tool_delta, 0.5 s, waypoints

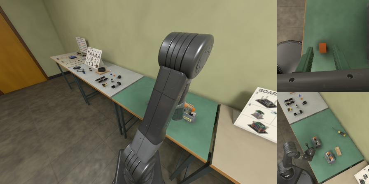R 112 582 458, -43 86 27, 53 0 85, 38. Base. Camera 618, 0 61 79, 100 0 0

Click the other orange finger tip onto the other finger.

R501500516500500500500 B500500500
